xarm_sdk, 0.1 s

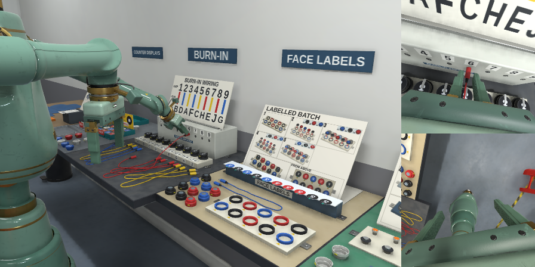R 285 -369 280, -1 1 -100, -54 -84 0, 110. L 694 311 106, 65 25 -72, 35 -94 -1, 21. Base. Camera 227 -1131 528, 34 90 -28, 93 -36 -1
right.set_servo_cartesian([284.7, -369.2, 280.4, -179.9, 0.5, -32.4])
right.set_gripper_position(850)
left.set_servo_cartesian([694.2, 311.3, 105.6, -179.5, -43.8, 20.0])
left.set_gripper_position(159)
base.move(0.0, 0.0, 0.0)

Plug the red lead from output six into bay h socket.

right.set_servo_cartesian([284.0, -369.1, 280.6, -180.0, 0.5, -32.4])
left.set_servo_cartesian([671.2, 304.4, 127.3, -179.6, -42.8, 20.1])
